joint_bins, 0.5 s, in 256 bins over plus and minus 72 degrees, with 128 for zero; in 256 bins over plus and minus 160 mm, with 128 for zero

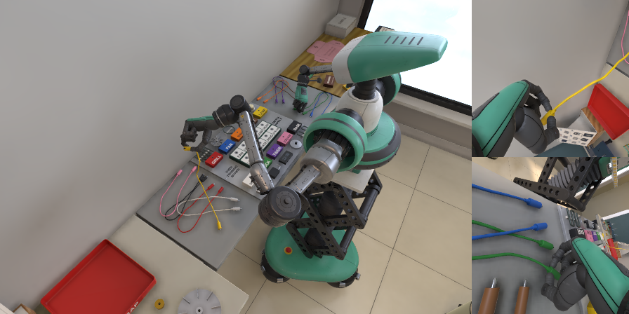R joints 37 70 -57 79 -63 80 35, 379 -370 822, 25 23 -94, -68 74 0, 2, tips 18 35 106, 19 59 107, 6 45 62, -10 43 56, -22 42 51. L joints 9 87 16 130 38 -99 1, 404 486 1223, -2 86 -52, -100 1 7, 2, tips 18 -35 106, 19 -58 108, 7 -45 63, -10 -43 56, -22 -42 51. Torso joints 317. Base. Camera -98 951 1942, 37 -55 -75, -83 -56 0

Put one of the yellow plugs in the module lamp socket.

128 128 128 128 128 128 128 0 128 128 128 128 128 128 128 128 128 128 128 128 128 128 128 133 156 141 117 151 147 114 2 128 128 128 128 128 128 128 128 128 128 128 128 128 128 128 128 128 128 128
